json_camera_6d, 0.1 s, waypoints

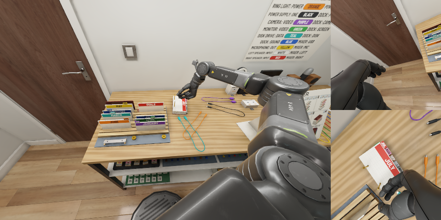R 91 -96 711, -84 44 32, 50 38 78, 9, tips 15 35 124, 24 59 126, 7 59 125, -10 41 62, -21 39 57. L -430 83 57, -2 70 71, 50 62 -61, 96, tips 15 12 123, 21 -106 124, 4 -106 125, -13 -107 122, -28 -104 102. Base. Head -30 44. Camera 582, 1 -70 -71
{"right": {"position": [0.091, -0.096, 0.711], "rotation": [-0.219, -0.812, 0.541, 0.499, 0.383, 0.777], "gripper": 0.009, "thumb": [0.015, 0.035, 0.124], "index": [0.024, 0.059, 0.126], "middle": [0.007, 0.059, 0.125], "ring": [-0.010, 0.041, 0.062], "little": [-0.021, 0.039, 0.057]}, "left": {"position": [-0.430, 0.083, 0.057], "rotation": [0.869, -0.341, 0.359, 0.495, 0.622, -0.606], "gripper": 0.096, "thumb": [0.015, 0.012, 0.123], "index": [0.021, -0.106, 0.124], "middle": [0.004, -0.106, 0.125], "ring": [-0.013, -0.107, 0.122], "little": [-0.028, -0.104, 0.102]}, "base": [0.000, 0.000, 0.000], "head": [-0.519, 0.766]}

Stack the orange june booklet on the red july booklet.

{"right": {"position": [-0.019, -0.071, 0.665], "rotation": [-0.558, -0.768, 0.315, 0.528, -0.035, 0.849], "gripper": 0.009, "thumb": [0.015, 0.035, 0.124], "index": [0.024, 0.059, 0.126], "middle": [0.007, 0.059, 0.125], "ring": [-0.010, 0.041, 0.065], "little": [-0.021, 0.038, 0.058]}, "left": {"position": [-0.431, 0.083, 0.057], "rotation": [0.868, -0.345, 0.357, 0.496, 0.622, -0.606], "gripper": 0.096, "thumb": [0.015, 0.012, 0.123], "index": [0.021, -0.106, 0.124], "middle": [0.004, -0.106, 0.125], "ring": [-0.013, -0.107, 0.122], "little": [-0.028, -0.104, 0.102]}, "base": [0.000, 0.000, -0.001], "head": [-0.533, 0.764]}
